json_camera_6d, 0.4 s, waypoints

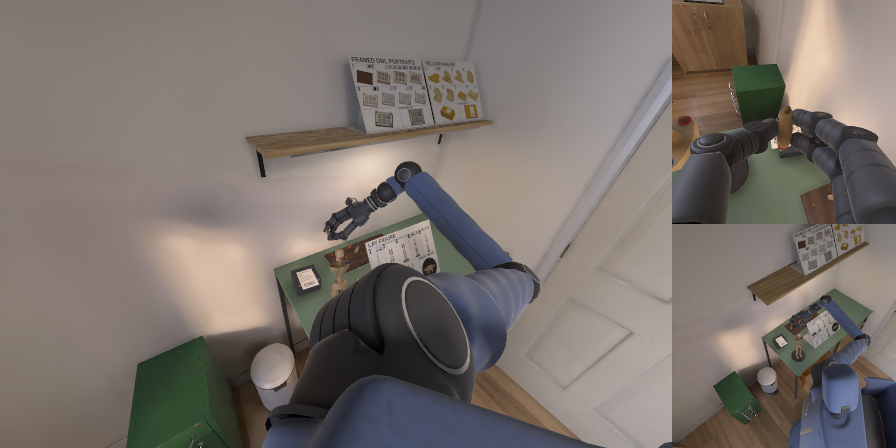R -18 37 879, -77 57 28, -19 -63 76, 11, tips 0 -16 177, 15 17 178, -15 18 178. Base. Head -72 32. Camera 858, 0 -84 -53
{"arm": {"position": [-0.018, 0.037, 0.879], "rotation": [-0.613, -0.529, -0.587, -0.186, -0.625, 0.758], "gripper": 0.011, "thumb": [0.000, -0.016, 0.177], "index": [0.015, 0.017, 0.178], "middle": [-0.015, 0.018, 0.178]}, "base": [0.000, 0.000, 0.000], "head": [-1.253, 0.558]}

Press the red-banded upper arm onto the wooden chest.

{"arm": {"position": [-0.011, 0.048, 0.756], "rotation": [-0.605, -0.585, -0.540, -0.091, -0.623, 0.777], "gripper": 0.000, "thumb": [0.000, 0.002, 0.169], "index": [0.015, 0.004, 0.173], "middle": [-0.015, 0.004, 0.173]}, "base": [0.000, 0.000, 0.000], "head": [-1.252, 0.558]}
